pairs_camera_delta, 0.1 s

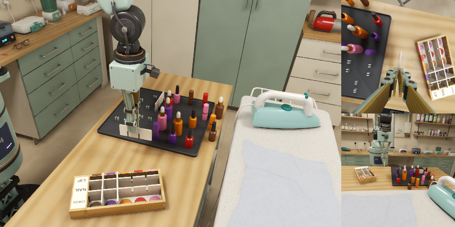R -125 40 942, -4 83 56, -25 53 -81, 3. Camera 729, 4 -81 -58

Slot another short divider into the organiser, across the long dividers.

position x=+2 y=+14 z=-18 rotation rx=-1.4 ry=+8.0 rz=+5.1 grip=-3
